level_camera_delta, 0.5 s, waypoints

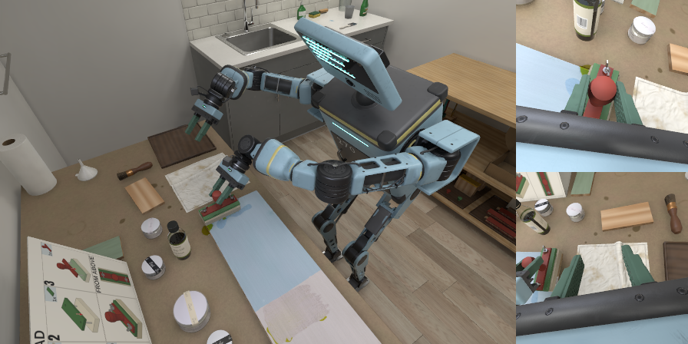R -263 623 891, -55 64 -53, -69 0 72, 54. L -175 743 686, -61 63 -48, -63 -1 78, 34. Base. Camera 845, -3 68 74, 100 4 0

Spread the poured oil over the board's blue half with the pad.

R500500500501499499500 L543503430501500499466 B500500500
